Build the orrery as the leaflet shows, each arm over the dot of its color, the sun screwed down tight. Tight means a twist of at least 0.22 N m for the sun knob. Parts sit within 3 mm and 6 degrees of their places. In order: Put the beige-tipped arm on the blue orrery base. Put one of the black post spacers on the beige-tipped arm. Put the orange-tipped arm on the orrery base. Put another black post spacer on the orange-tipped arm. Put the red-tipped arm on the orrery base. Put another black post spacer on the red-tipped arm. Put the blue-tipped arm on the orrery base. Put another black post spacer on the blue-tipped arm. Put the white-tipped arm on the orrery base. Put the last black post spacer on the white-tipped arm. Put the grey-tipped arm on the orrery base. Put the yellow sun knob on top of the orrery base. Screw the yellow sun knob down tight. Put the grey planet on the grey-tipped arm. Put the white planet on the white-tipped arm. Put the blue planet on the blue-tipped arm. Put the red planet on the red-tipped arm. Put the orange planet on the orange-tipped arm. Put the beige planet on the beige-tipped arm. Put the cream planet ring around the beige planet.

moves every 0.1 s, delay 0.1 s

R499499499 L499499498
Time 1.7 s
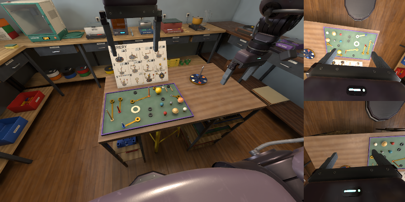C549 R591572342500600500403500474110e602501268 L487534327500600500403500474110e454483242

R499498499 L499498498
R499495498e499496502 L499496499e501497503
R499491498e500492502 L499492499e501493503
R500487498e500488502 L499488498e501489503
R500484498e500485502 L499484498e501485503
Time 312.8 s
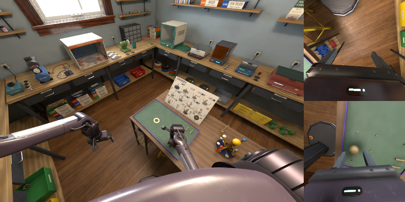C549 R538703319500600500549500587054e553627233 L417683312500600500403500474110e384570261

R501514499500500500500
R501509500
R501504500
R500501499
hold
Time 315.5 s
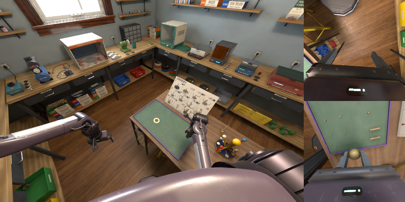C549 R573680328499600500582500557037e553628240 L417683312500600500403500474110e384570261

R543479509500514499500
R541484508500512500500
R537490508500510500500
R526499505500506500500
R515505503500503499500
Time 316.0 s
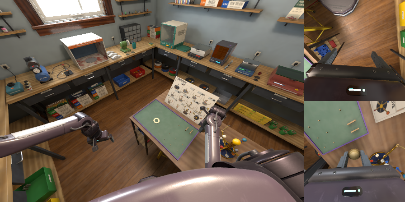C549 R593673332499600500592501539037e558629250 L417683312500600500403500474110e384570261

R506505500500501499500
R502501499
R500499499
hold
hold
hold
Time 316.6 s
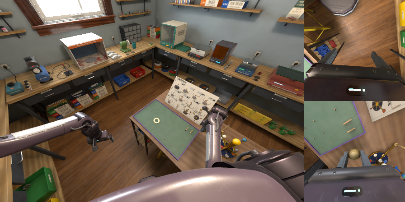C549 R594674333500600500592500538037e558629251 L417683312500600500403500474110e384570261

R500501499 L500501499
R500507499e498508502 L500507499e501508502
R500515499e498517502 L500515499e501516501
R500521499e499521502 L500521499e501522501
R500525499e499520502 L500525499e502524502
R500524499e500520502 L501524499e503523502
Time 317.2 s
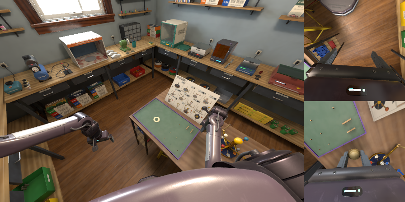C549 R594675333500600500592500538037e557630251 L417684312500600500403500474110e384572262

R500520499e501520501 L500519499e501521502
R500519499e501520501 L500518500e501520501
R500518498e501520501 L500518499e501520501
R500519498e501520502 L500519499e501521501
R500518499e501520502 L500518499e501520501
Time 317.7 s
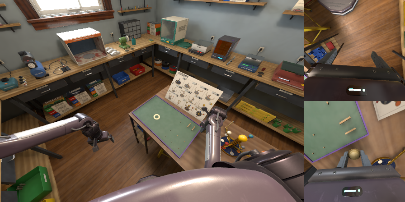C549 R594676333500600500592500538037e557630251 L417685312500600500403500474110e384572261

R500513499e503520502 L500513499e500517501
R500505499e503512502 L500505499
hold
hold
R500501499 L500501499
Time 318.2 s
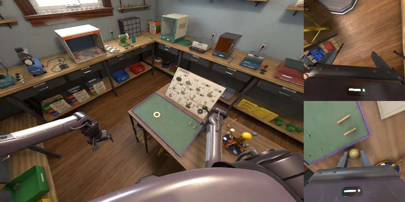C549 R594674333500600500592500538037e557629251 L417683312500600500403500474110e384570261

hold
R501499500
R507493501500501500500
R516485503500503500500
R528480505500506500500
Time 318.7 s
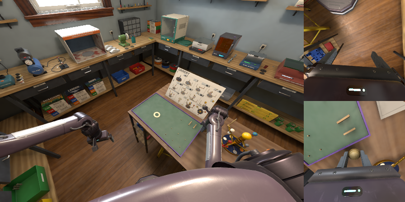C549 R598671334500600500593500536037e559628253 L417683312500600500403500474110e384570261

R538478508500508500500
R544477510500509500500
R545476510500509500500
R546477510500509500500
R546478510500510499500
